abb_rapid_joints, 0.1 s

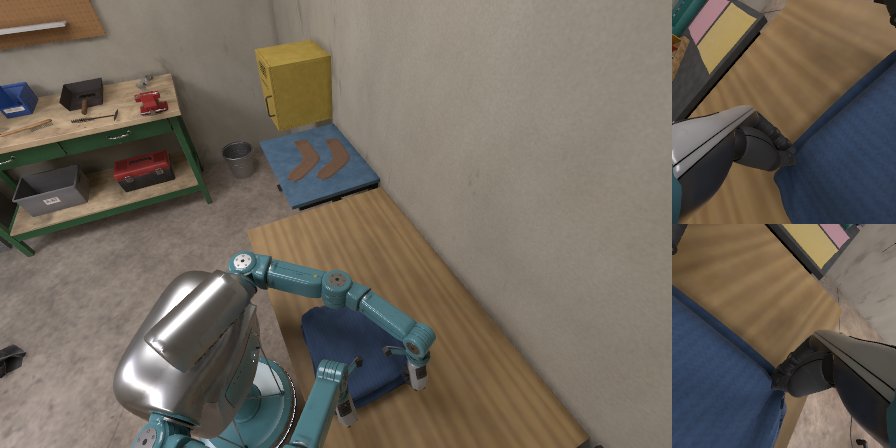R joints 125 12 -111 102 95 -83 141, 485 -36 862, -19 28 -94, 54 -77 -34, 0, tips 15 41 125, 21 49 125, 4 47 125. L joints 102 4 -78 35 84 -83 -25, 663 94 863, -24 33 -91, -53 75 41, 0, tips 15 -41 125, 21 -52 126, 3 -49 124. Torso joints 178. Base. Camera 527 -250 1924, -15 65 -75, 98 20 -2
T_ROB_R: MoveAbsJ [124.6,12.3,-111.5,102.0,95.3,-82.9,140.7], vmax, fine, tool0;
T_ROB_R: g_MoveTo 0.0;
T_ROB_R: Set_thumb [15.1,41.0,124.7];
T_ROB_R: Set_index [21.4,48.6,125.1];
T_ROB_R: Set_middle [4.1,47.4,125.4];
T_ROB_L: MoveAbsJ [101.9,3.8,-78.3,34.9,84.5,-82.6,-24.6], vmax, fine, tool0;
T_ROB_L: g_MoveTo 0.0;
T_ROB_L: Set_thumb [15.1,-41.0,125.2];
T_ROB_L: Set_index [21.3,-52.1,126.2];
T_ROB_L: Set_middle [2.9,-48.9,124.1];
Set_torso [178.5];
Set_base [0.0,0.0,0.0];

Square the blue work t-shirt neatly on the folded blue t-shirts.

T_ROB_R: MoveAbsJ [124.5,12.7,-111.6,101.7,95.1,-83.0,140.0], vmax, fine, tool0;
T_ROB_R: Set_thumb [20.3,80.1,102.3];
T_ROB_R: Set_index [17.1,22.5,109.9];
T_ROB_R: Set_middle [5.4,33.0,117.1];
T_ROB_L: MoveAbsJ [101.8,3.7,-77.9,34.9,84.5,-81.6,-24.7], vmax, fine, tool0;
T_ROB_L: Set_thumb [21.0,-82.9,101.6];
T_ROB_L: Set_index [18.3,-24.2,110.7];
T_ROB_L: Set_middle [5.3,-37.6,117.3];
Set_base [0.1,0.0,0.0];
